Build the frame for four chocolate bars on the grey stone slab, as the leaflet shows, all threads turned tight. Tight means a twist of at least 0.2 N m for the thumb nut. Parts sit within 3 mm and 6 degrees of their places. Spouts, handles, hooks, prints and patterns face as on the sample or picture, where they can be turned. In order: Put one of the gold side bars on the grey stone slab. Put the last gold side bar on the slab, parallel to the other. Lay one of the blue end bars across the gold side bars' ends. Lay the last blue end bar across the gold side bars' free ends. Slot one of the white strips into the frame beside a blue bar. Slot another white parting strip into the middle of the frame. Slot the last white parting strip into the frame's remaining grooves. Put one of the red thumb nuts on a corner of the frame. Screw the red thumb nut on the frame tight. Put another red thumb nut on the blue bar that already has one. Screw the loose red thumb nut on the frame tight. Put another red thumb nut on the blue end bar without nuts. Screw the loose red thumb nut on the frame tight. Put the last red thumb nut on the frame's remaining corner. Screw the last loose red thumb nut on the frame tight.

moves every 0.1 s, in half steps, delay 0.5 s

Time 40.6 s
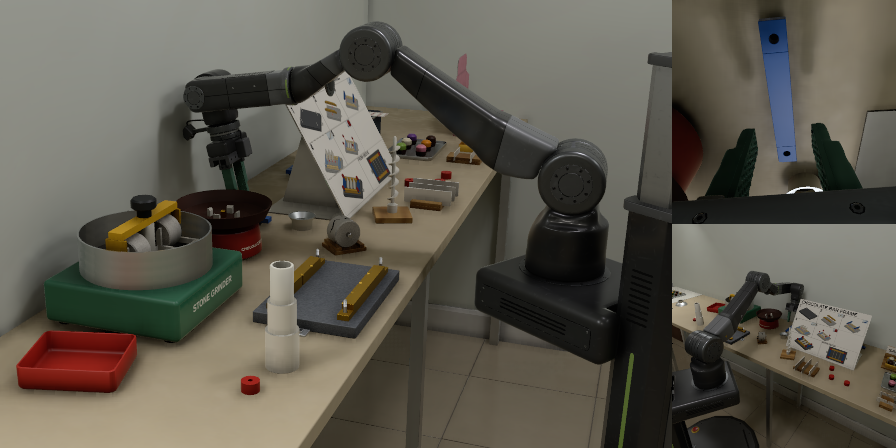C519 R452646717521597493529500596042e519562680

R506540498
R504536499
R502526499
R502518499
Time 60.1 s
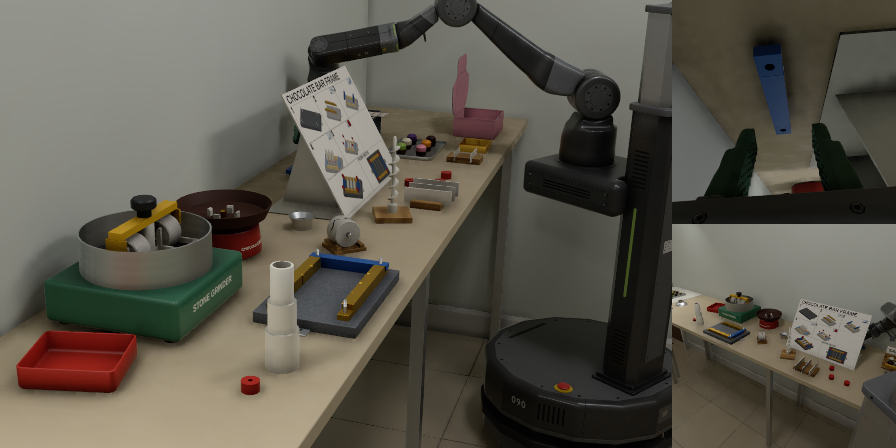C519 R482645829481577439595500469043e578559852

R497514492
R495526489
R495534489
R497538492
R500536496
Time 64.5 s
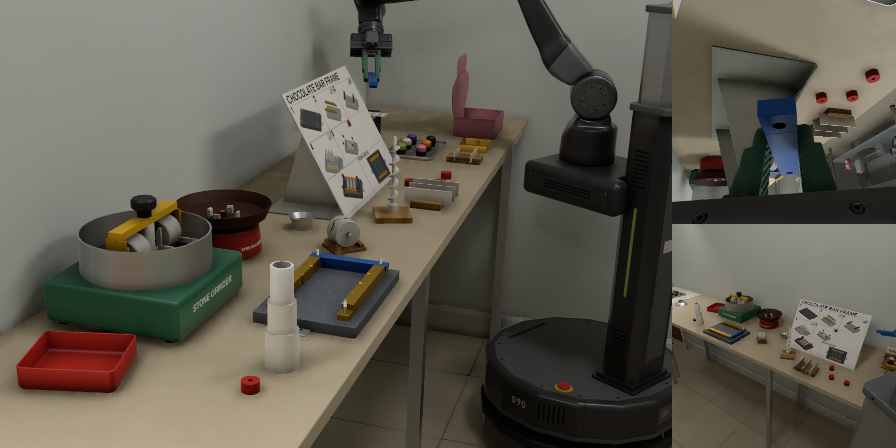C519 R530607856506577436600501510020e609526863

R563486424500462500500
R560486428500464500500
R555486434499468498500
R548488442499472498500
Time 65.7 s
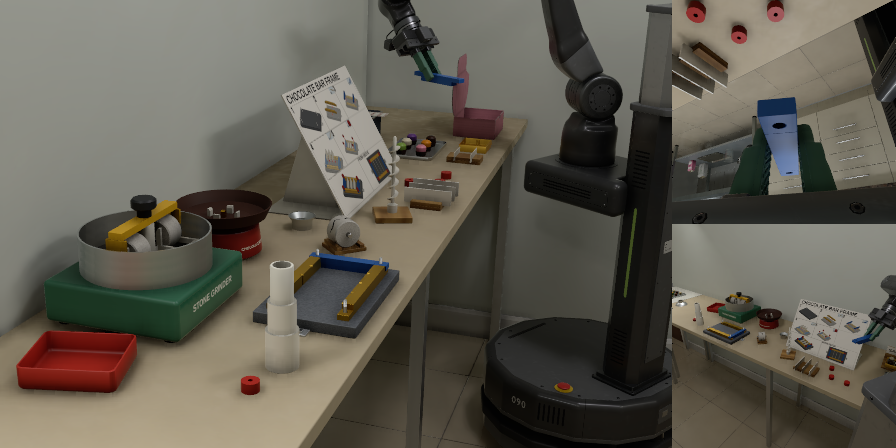C519 R563600820544577453573500569020e623516845

B496507500
B493512500
B489517500
B486521499
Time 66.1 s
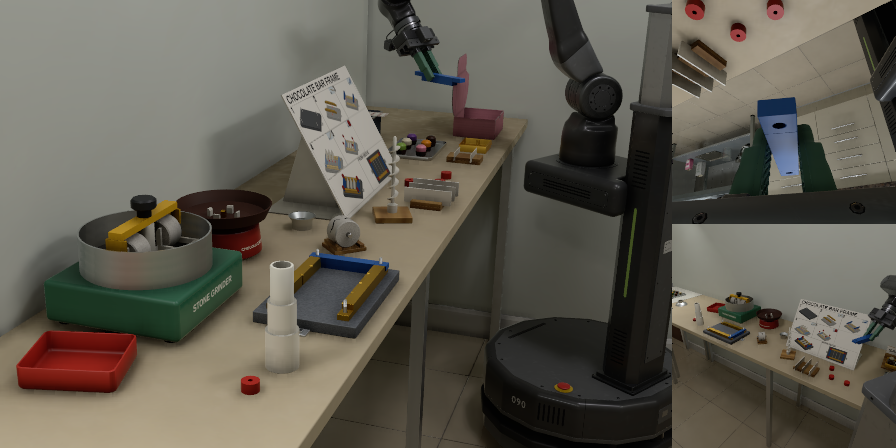C519 R563600820544577453573500569020e623516845

R503498498 B483525499
B481530499
B478534500
B476538500
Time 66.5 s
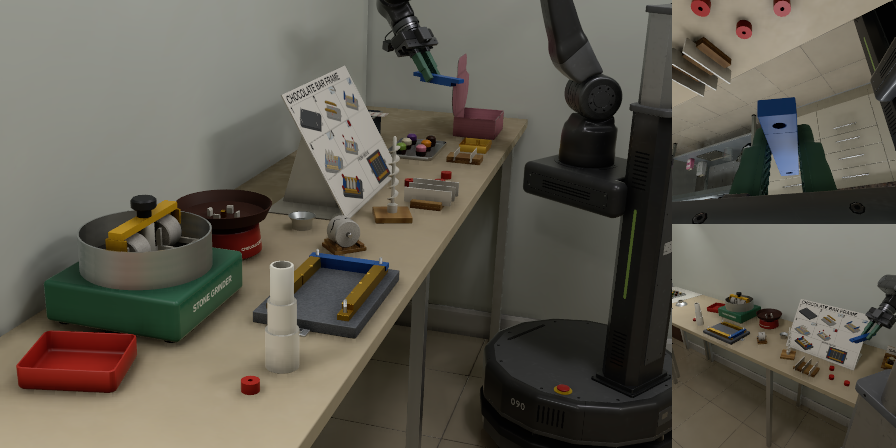C519 R561600815544577453573500569020e621517839

B473541499
B471545499
B468548499
B467551499
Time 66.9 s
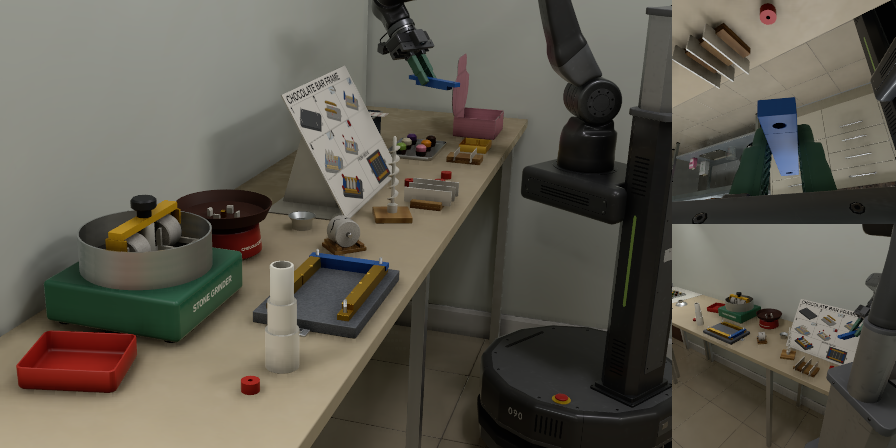C519 R557600801544577453573500569020e617516825

B465554499
B464556499
B462558499
B461560499
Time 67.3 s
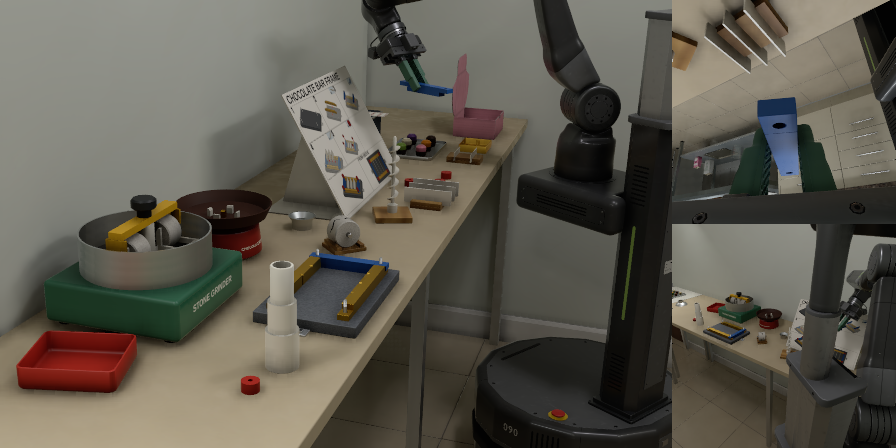C519 R550600780544577453573500568020e610516803

B461561499
B460561499
B460562499
B459562499
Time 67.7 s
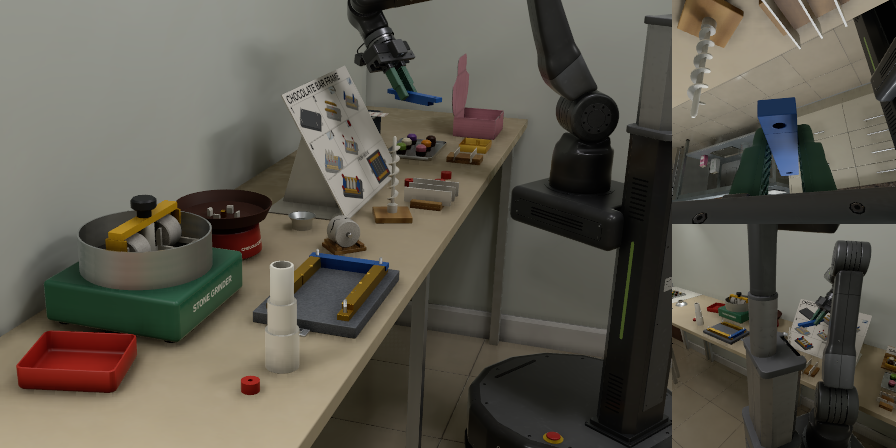C519 R541600752544577453573500568020e601516776

B460562499
B460562499
B461561499
B462559499
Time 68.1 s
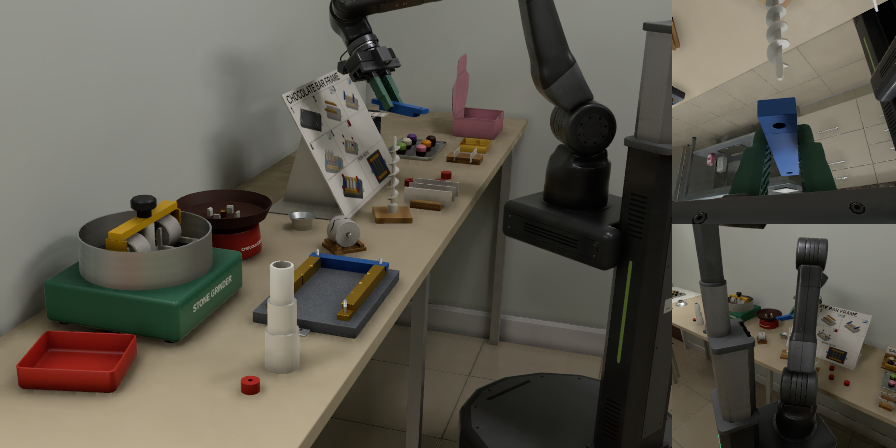C519 R531600723544577453573500568020e591516746

B463557499
B464555499
B466553499
B468551499
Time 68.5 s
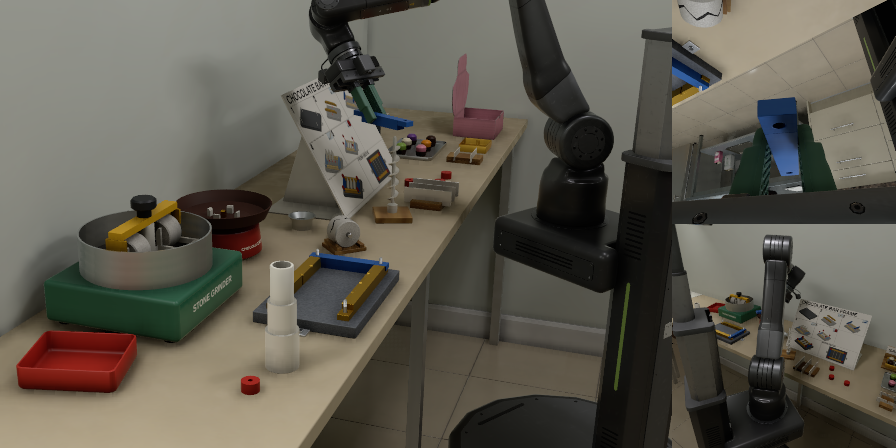C519 R520600692544577453574500568020e580516716

B469547499
B471544499
B474540499
B476537499
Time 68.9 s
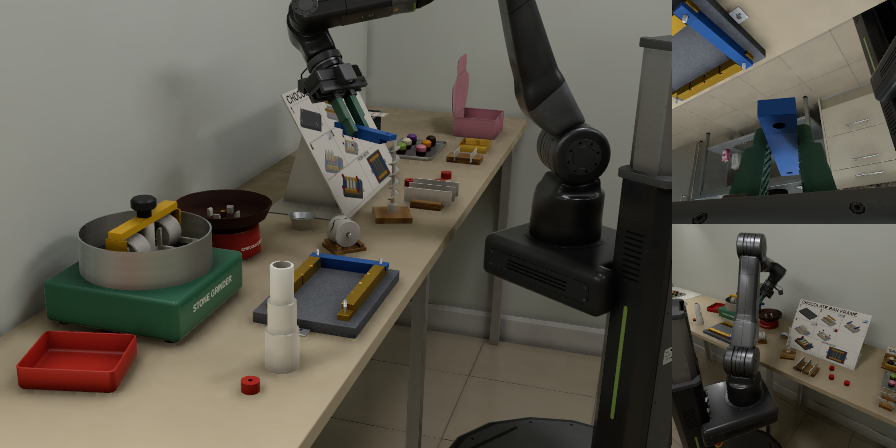C519 R511600665543577453574500567020e571516689

B479533499
B482528499
B484524500
B487519500
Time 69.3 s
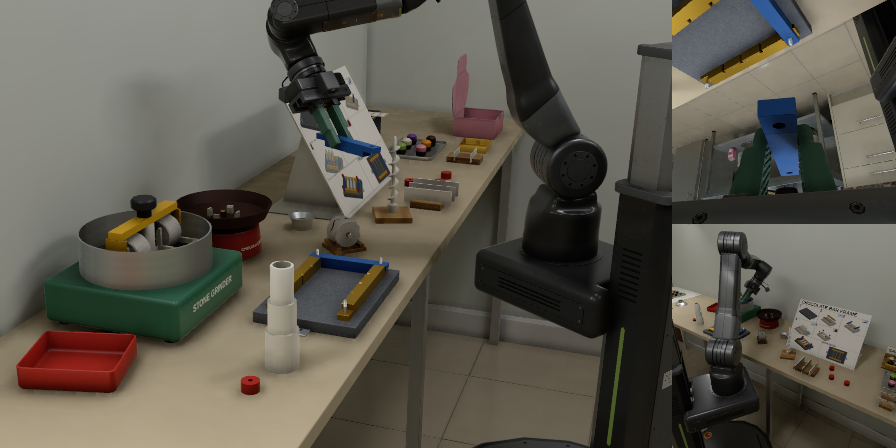C519 R503600644543577453574500567020e564516667

B490515500
B494510500
B497505500
hold
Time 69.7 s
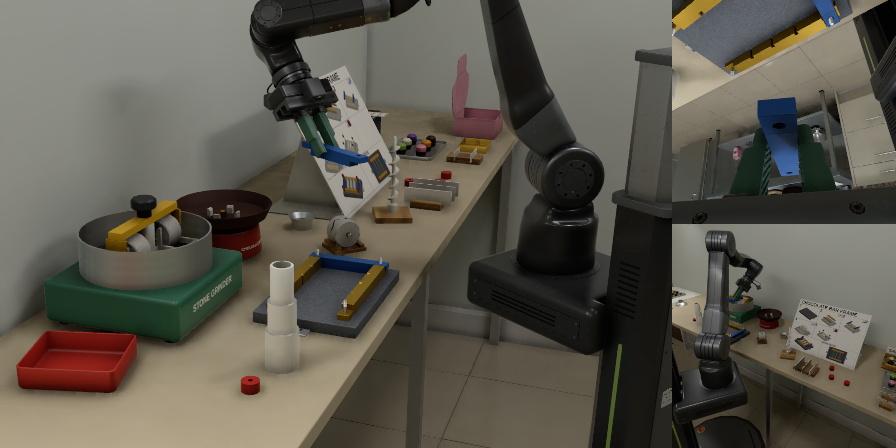C519 R498600630543577452574500567020e559516653

hold
hold
hold
R502506496500498500500
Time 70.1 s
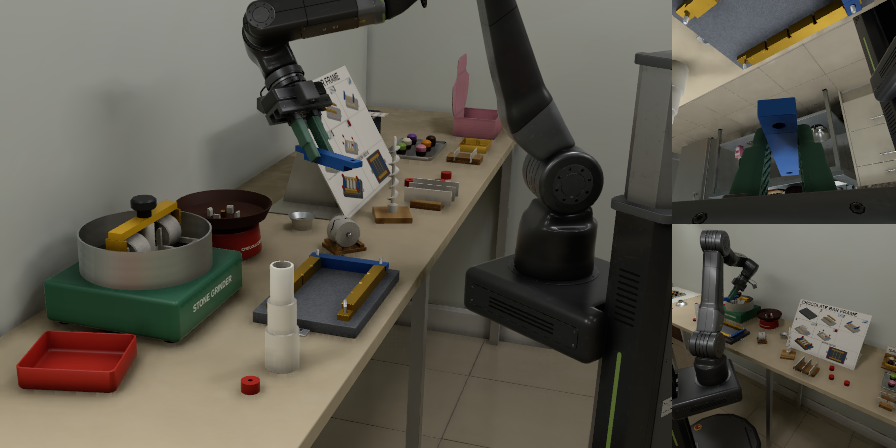C519 R496600624543577453574500567020e557516648

R503514491500494500500
R503528479500488500500
R503544469500484500500
R505560458500478500500
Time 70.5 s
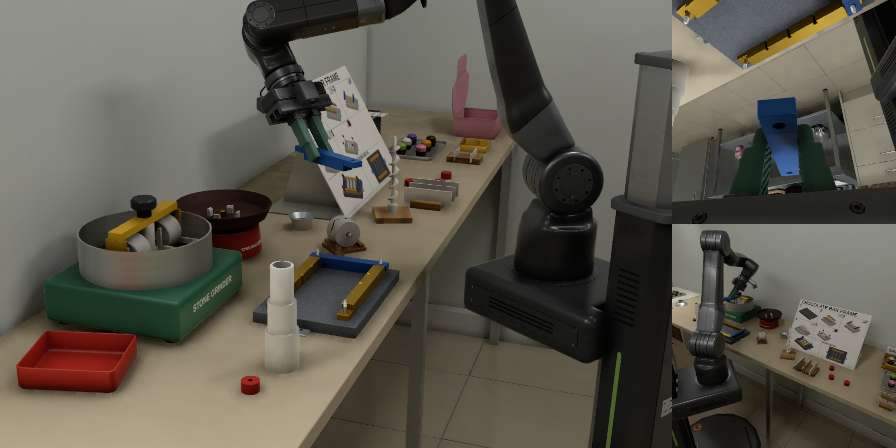C519 R496600625543577452574500567020e557516648

R506570452500474500500
R504576449500472500500
R503578447498470501500
R503576447498470501500
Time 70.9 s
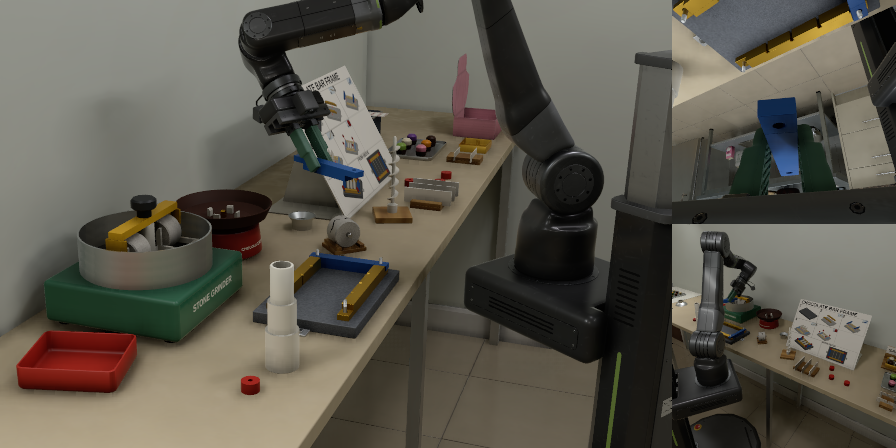C519 R496606620547577456568500573020e553519645

R504572449500472500500
R502562457500476500500
R504550466500482500500
R503534479498488501500
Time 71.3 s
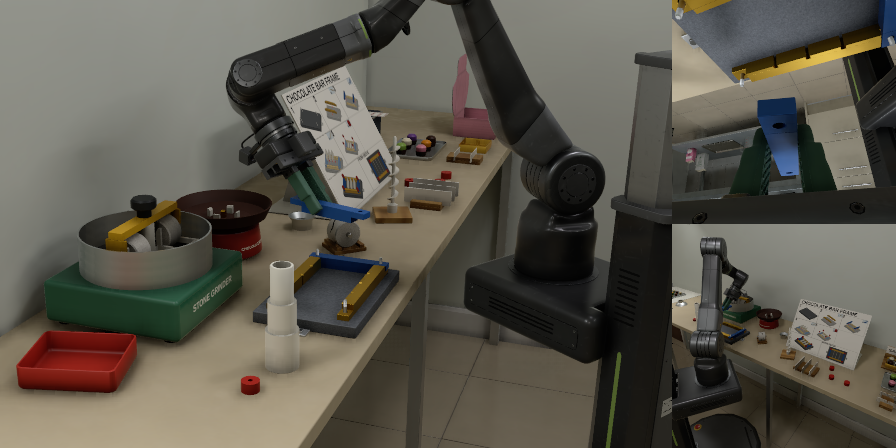C519 R497623609555576467551500586020e543526635

R501520487498492501500
R501508494
hold
hold
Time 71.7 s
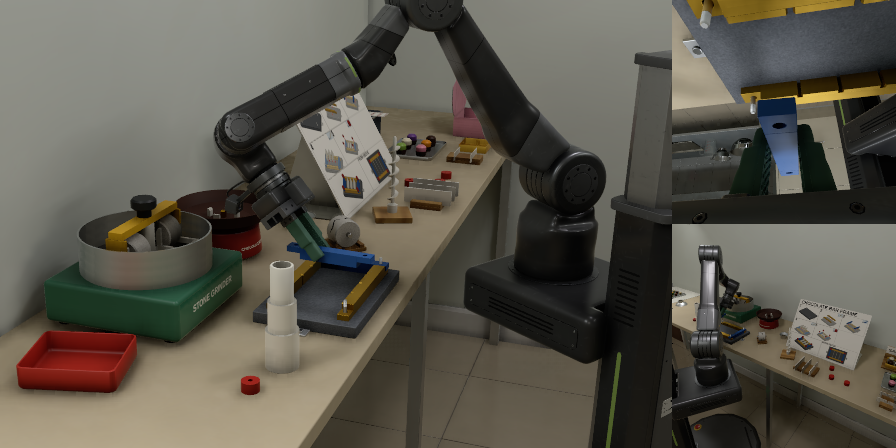C519 R497637599561576478535500594020e535535626

hold
hold
hold
R501498502
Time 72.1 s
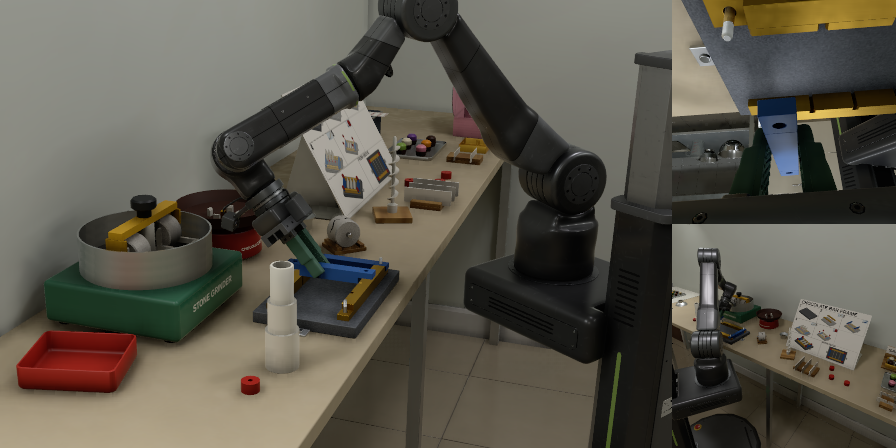C519 R497640598561577479531500595020e534537624

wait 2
R494500499502500499500
R487502495504500499500
R474504486506500498500
R464506483506502498500
R471516486
R482522491502500499500
R493524497502500499500
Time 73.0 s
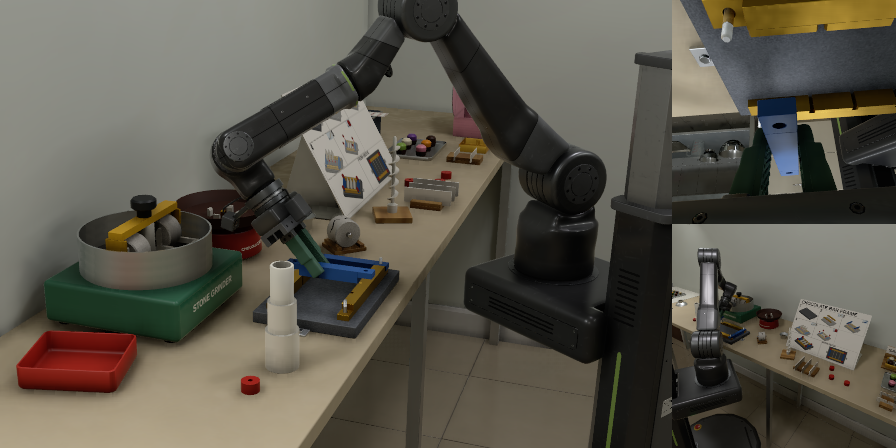C519 R496640597561576480532499595020e533538623

R500524500
R503520501
R500516500502500499500
R500512500501500494500
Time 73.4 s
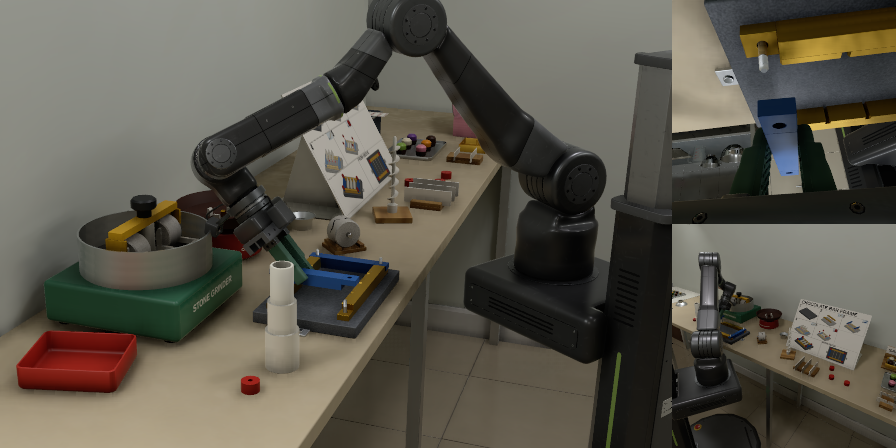C519 R490643594562576482532495595020e528544620

R500512500498500489500
R501514502
R501516502
R501512502496502505500
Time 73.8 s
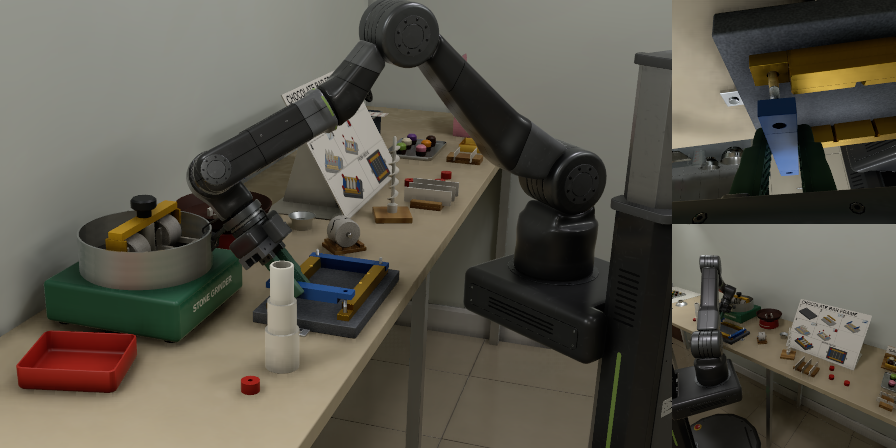C519 R489648594562576483532494594020e526547619

R501508502492500510500
R501504502493500512500
R501502502496500508500
hold
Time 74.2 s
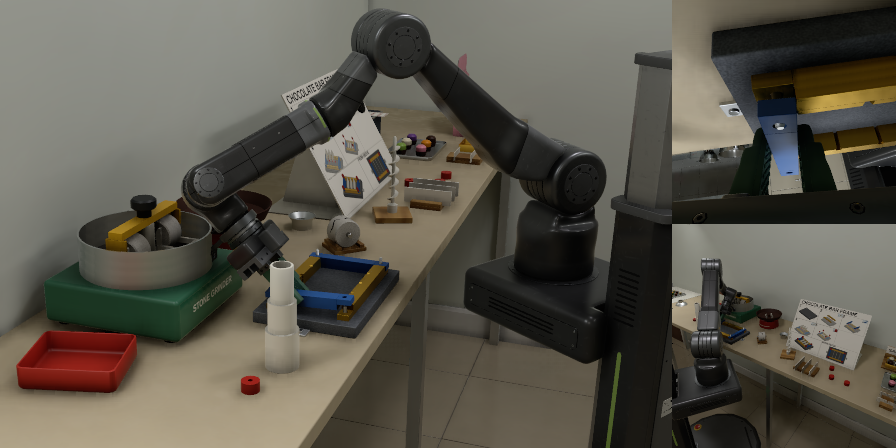C519 R489651594566573483532493595020e523551618

hold
R501500502501500502515
hold
hold
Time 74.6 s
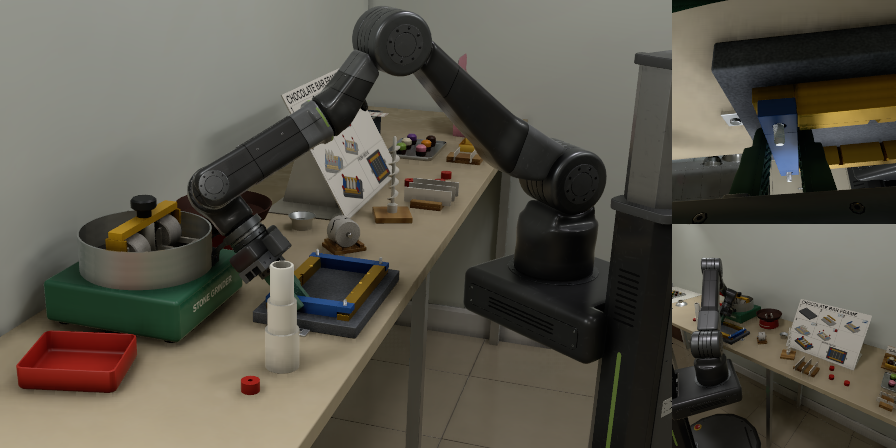C519 R489653594561576479533499595020e524549620

R501500502500500500500
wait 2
R503496501
R503488501
R503474501
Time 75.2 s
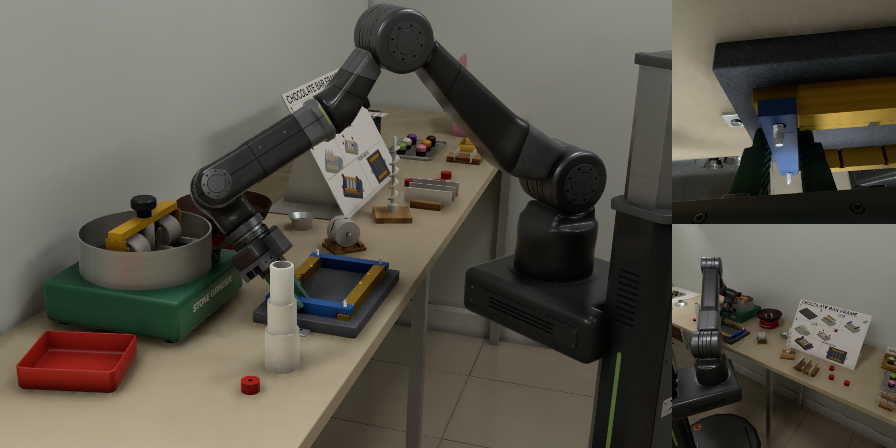C519 R489653594561577479533500595035e524549620

R506450505
R513432515499500503488
R536440543502500506500
R556458568503500508500
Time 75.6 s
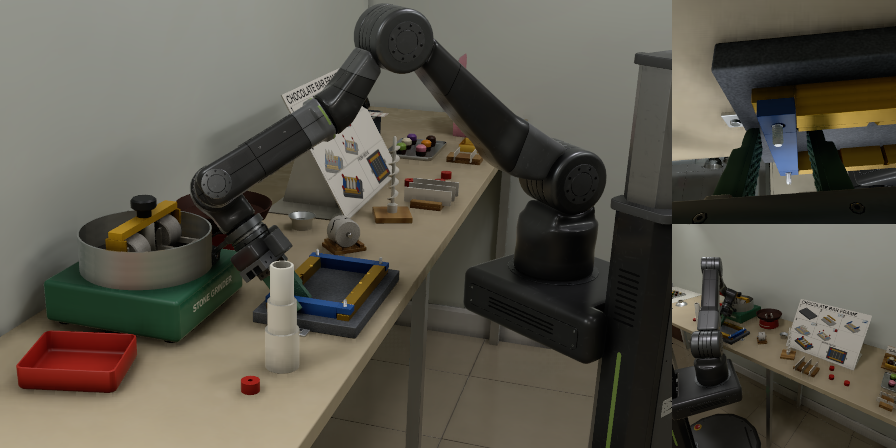C519 R489653594561577479533500595035e525548620

R569472584504500509500
R571482587505500511500
R571486587505500511500
R571488587504498509500
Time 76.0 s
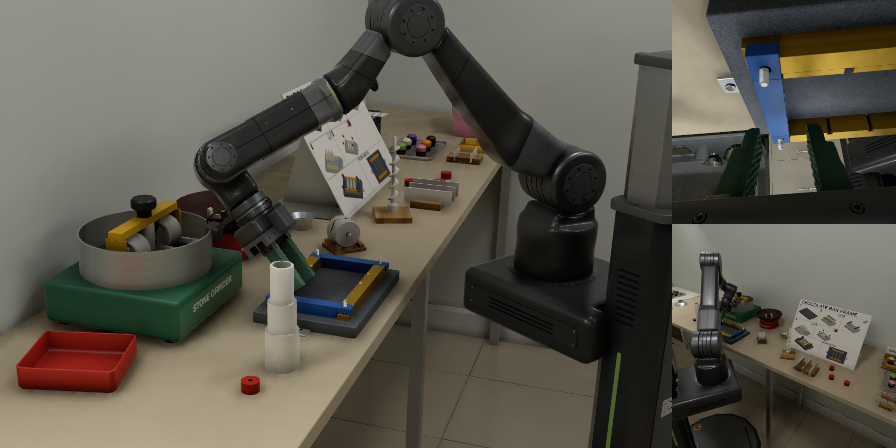C519 R493641598559578479533500595027e532539624

R571488590504498509500
R567490592505500511500
R566490593505500511500
R562492595505498511500
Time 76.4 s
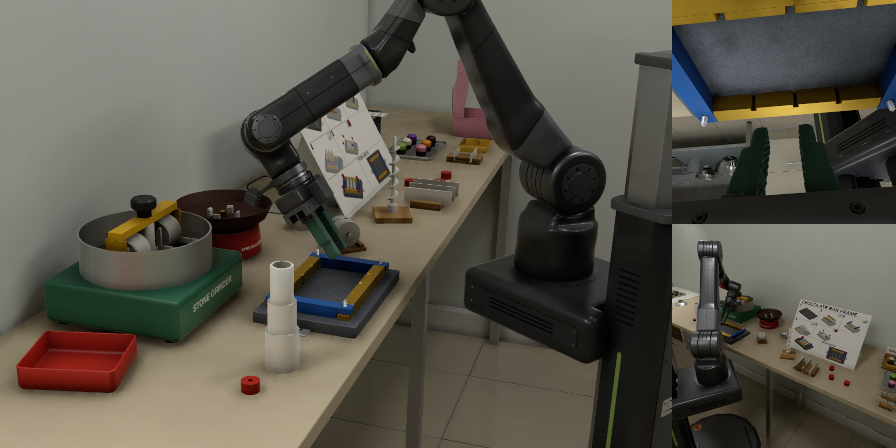C519 R508636616553583481533500594023e546525634

R558494596505498511500
R555496598505500511500
R552496602504500509500
R549498604504500509500
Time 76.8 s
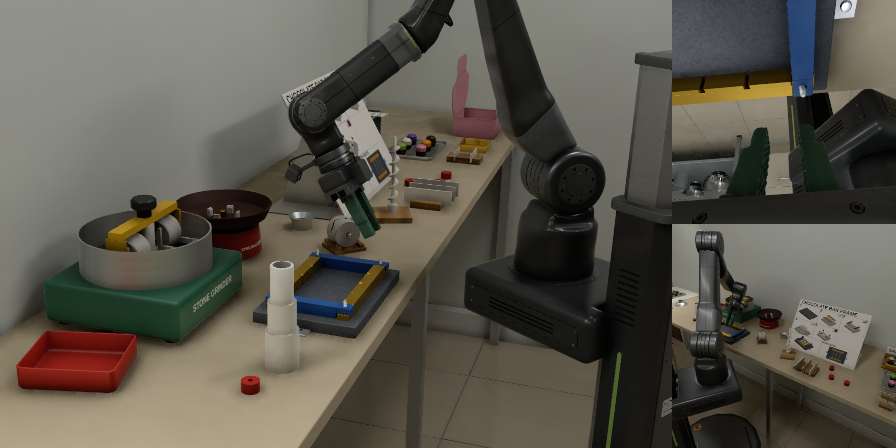C519 R522634636546587484533500594023e559515643

R546498604505500511500
R545500605505500511500
R543500606505498511500
R543500606507498510500
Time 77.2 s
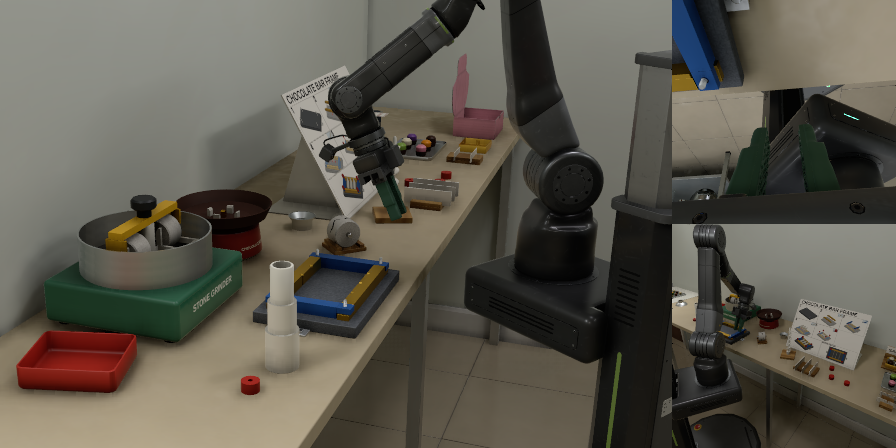C519 R534633657539591486533501595023e572510651

R543500606507500510500
R544500608505500511500
R543500609505500511500
R541500607505500511500
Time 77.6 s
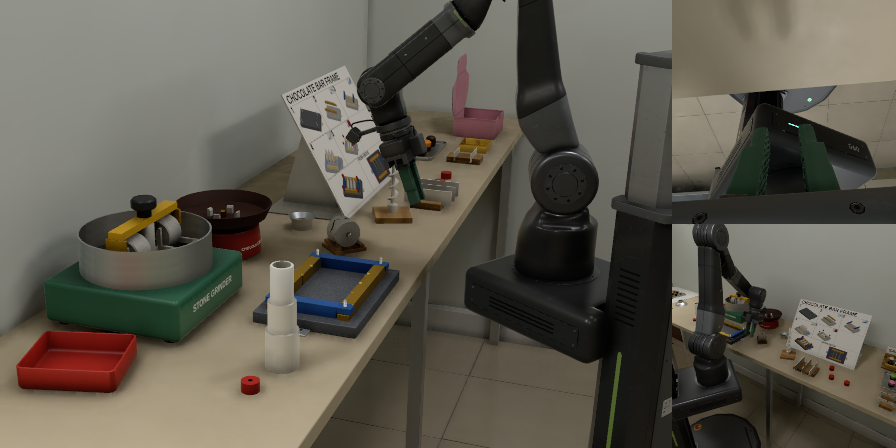C519 R544633680531594488532501595023e580508658

R541500607507500510500
R541500607507498510500
R536504611505498511500
R530506612505500511500
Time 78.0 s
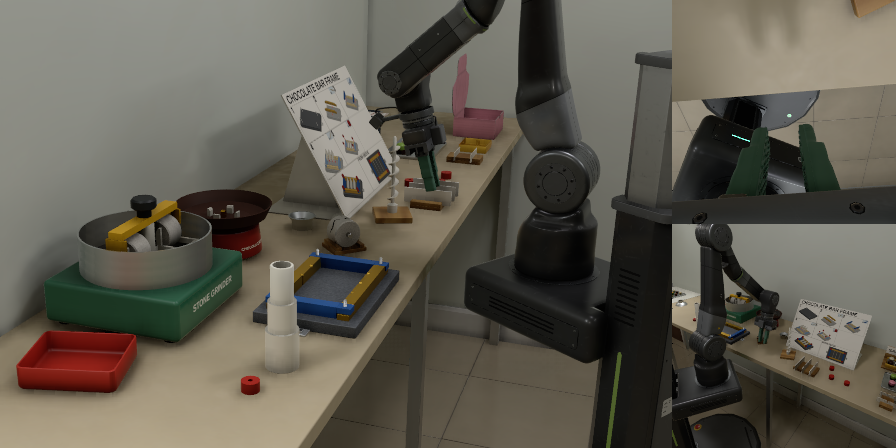C519 R554634703523597491533501595023e584508664

R522510614507500510500
R513514615507500510500
R501520615505500511500
R493522614505500511500
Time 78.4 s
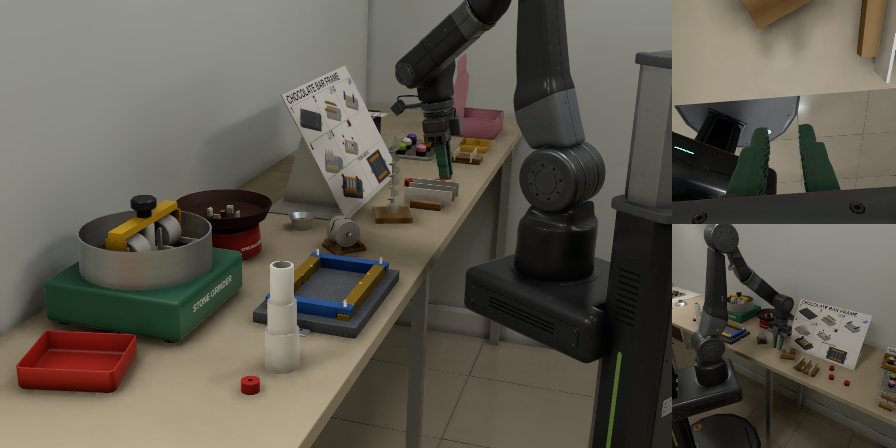C519 R563634725515599494532501595023e585509673

R486524601504500509500
R483522582504500509500
R485516556
R491508533502500503500
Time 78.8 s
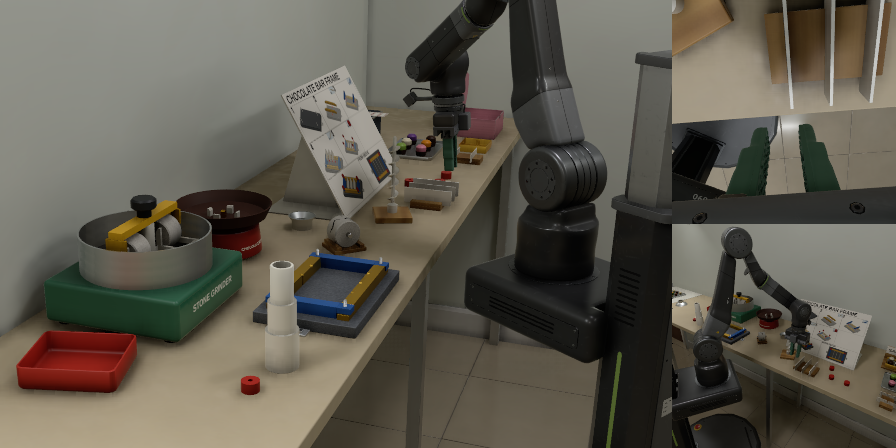C519 R566637750507600497532501595023e582514688

R496502512
hold
hold
hold
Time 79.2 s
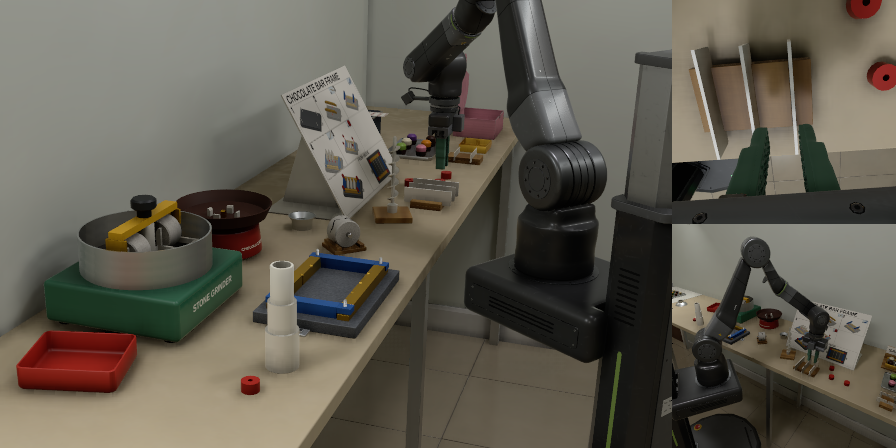C519 R563642768501600499532501595023e579520702

hold
R498500497
hold
hold
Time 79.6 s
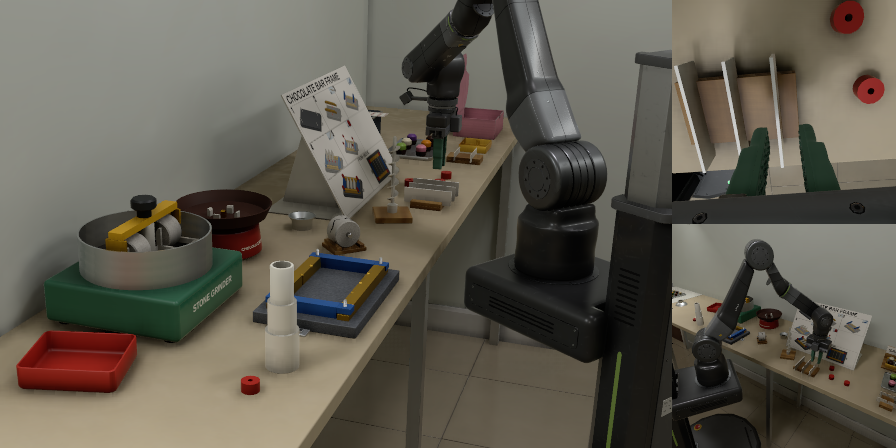C519 R562642770500600500532500595023e579521703

hold
R502506496
R503516493
R502528492
R502536492
R501538494
R502536496
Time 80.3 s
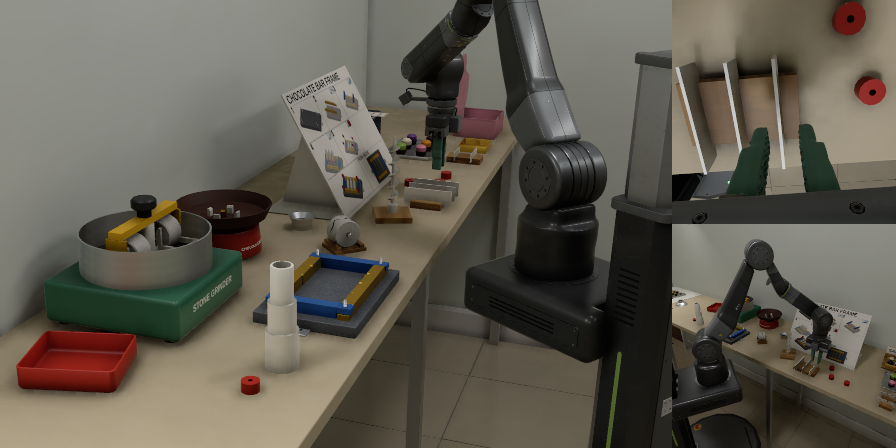C519 R562642769500600500532500595023e578521703

R501528497
R502518499
R501510497
hold
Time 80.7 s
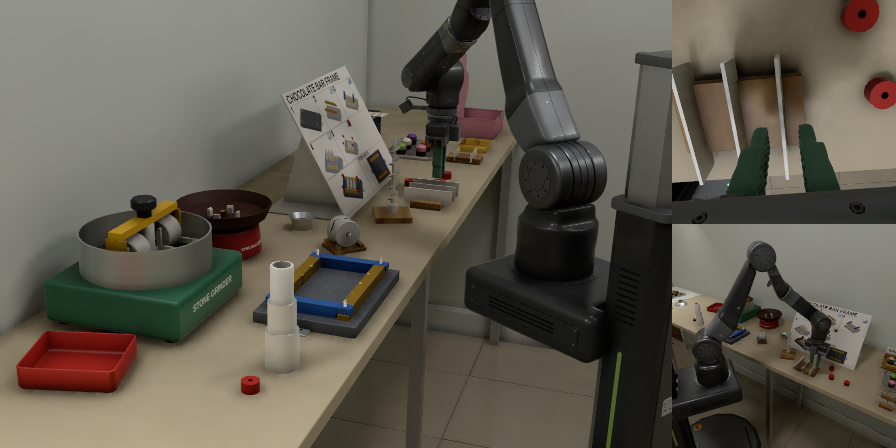C519 R562649768500600499532501595023e576524706

hold
R502498499503502501478
hold
R501498497500500500500
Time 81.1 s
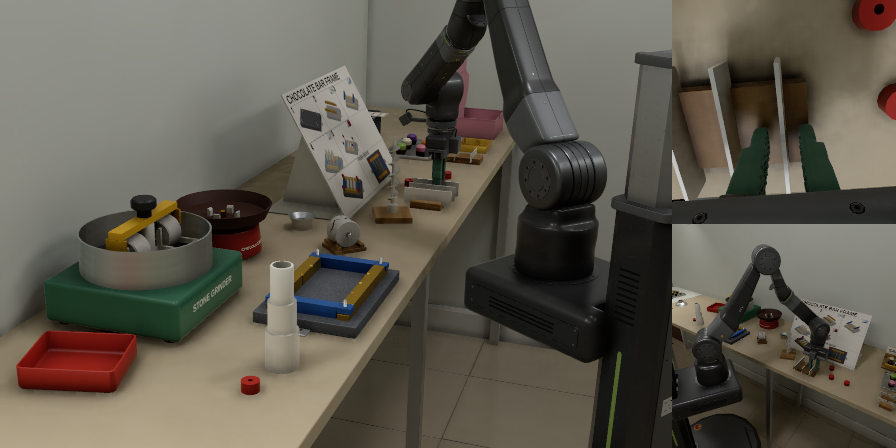C519 R562655768500600499532501595023e575526709

hold
hold
hold
hold
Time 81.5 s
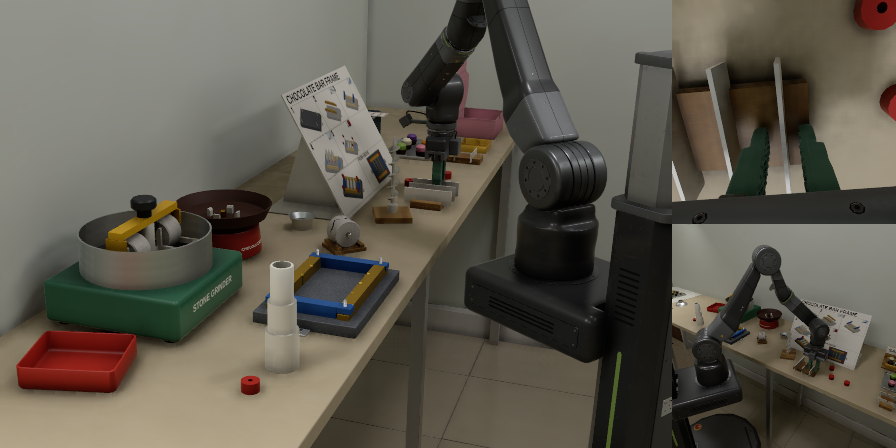C519 R562655768500600501533500594023e575526709

hold
R500488500
R500472500
R501446497
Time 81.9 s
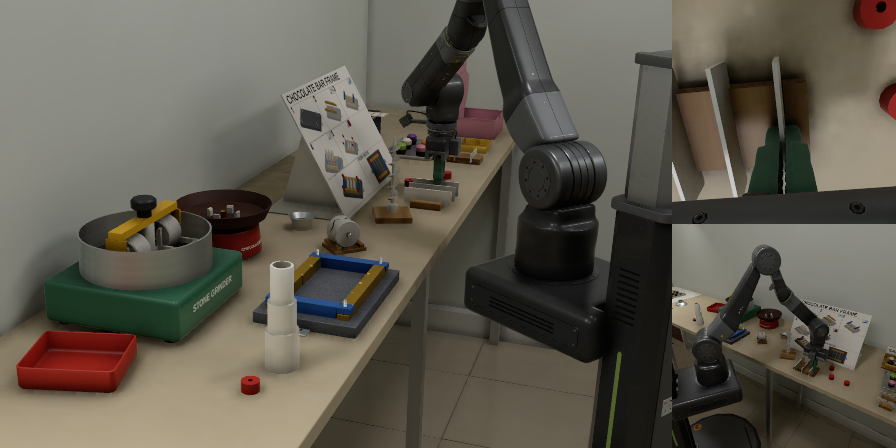C519 R562655768500600500532500595002e575526709

R501428487
R502426457
R503438426
R503456401
R502472390
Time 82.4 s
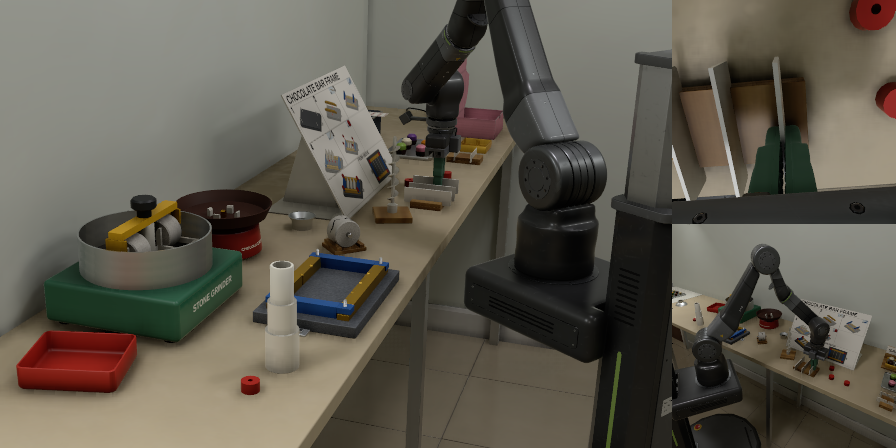C519 R562651768500600500532500595002e577523705

R500480386
R499482385
R496484384
R490486386
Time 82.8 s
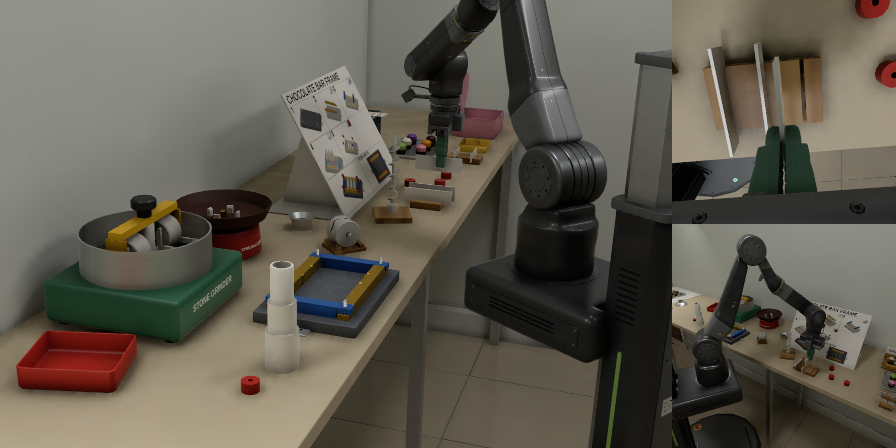C519 R563637757500600501533499595002e583514689

R484490388
R480492388
R474494390
R469496390
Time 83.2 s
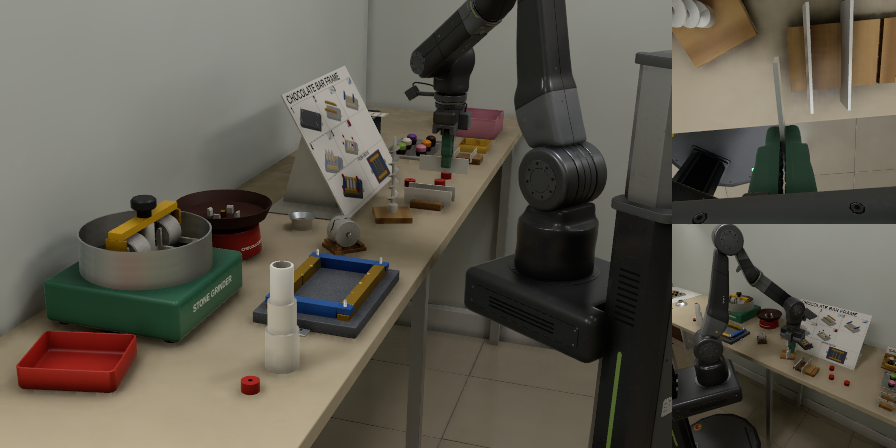C519 R563633732500600501533499595002e590508670

R465498391
R460500392
R456502392
R452502394
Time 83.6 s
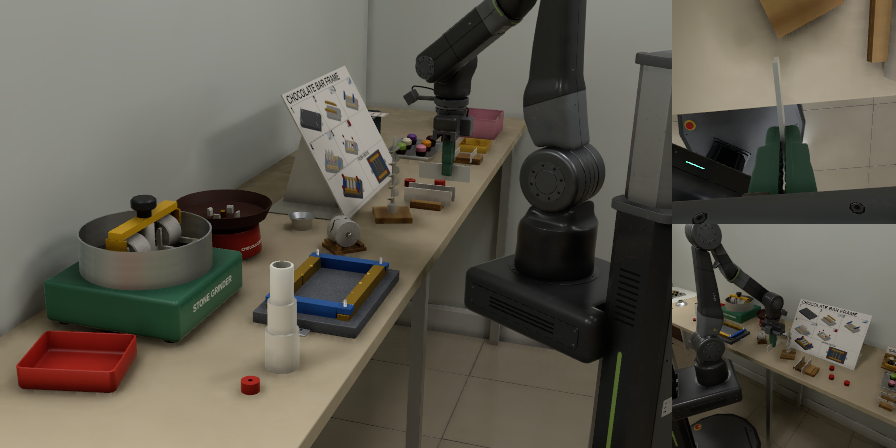C519 R559630708500600501533499595002e600505656

R449504397
R446506399
R440508401
R435510401
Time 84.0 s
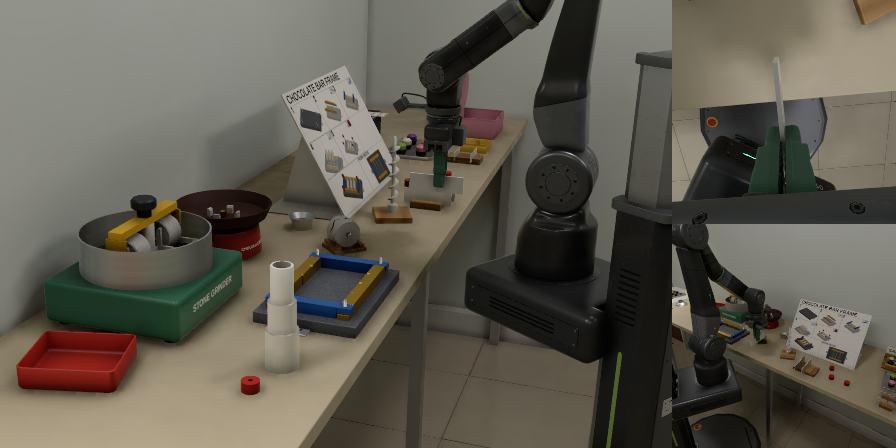C519 R551630684500600501533499595002e607505652

R433512405
R430514407
R427516410
R426516412
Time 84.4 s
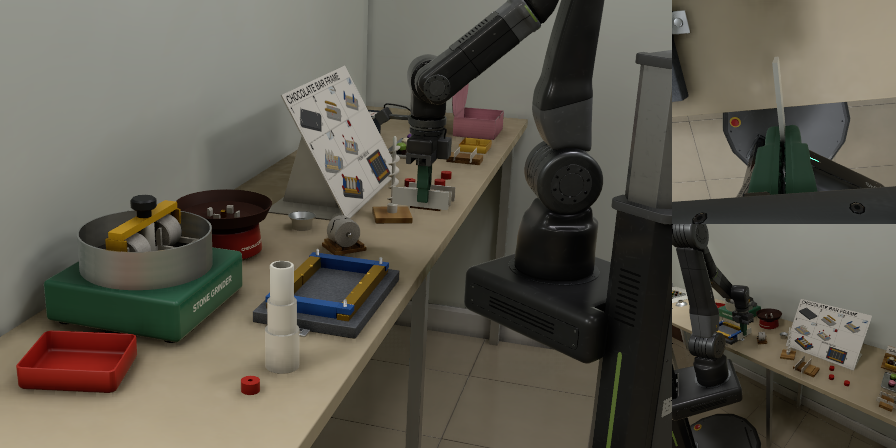C519 R541631662500600501533499595002e601505652

R433514422
R442514436
R460510455
R475506474
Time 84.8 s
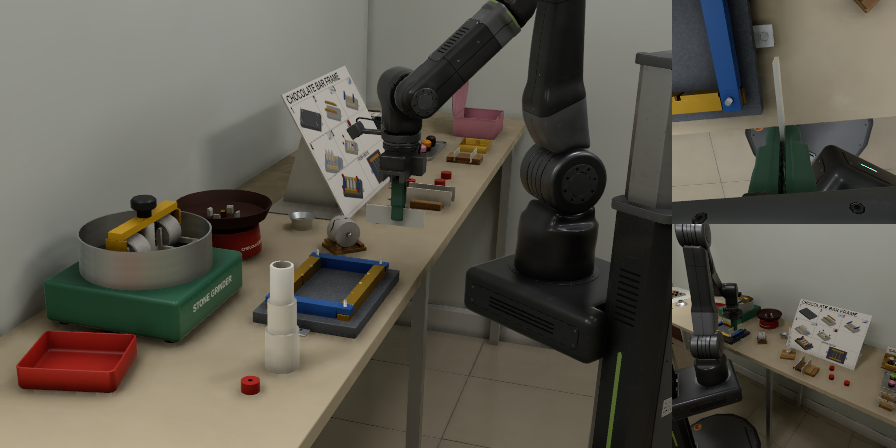C519 R527634642500600501532499595002e586507645

R489500488
hold
hold
R501500502
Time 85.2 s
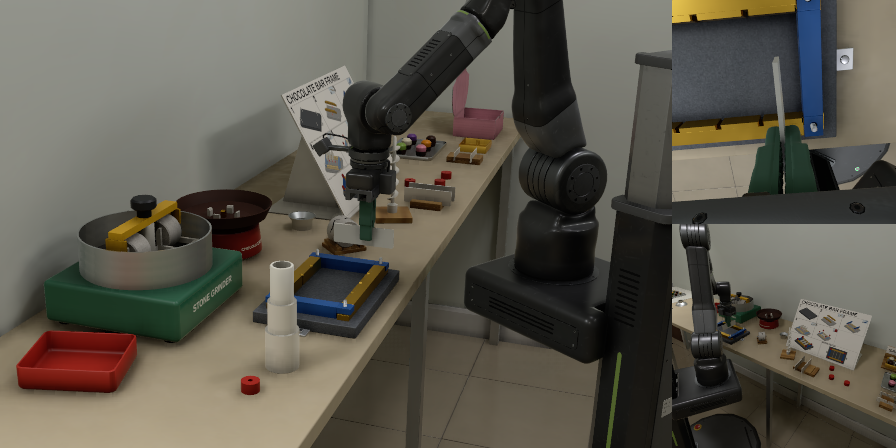C519 R513637626500600501532499595002e574511637

hold
hold
R501500504
R502500506
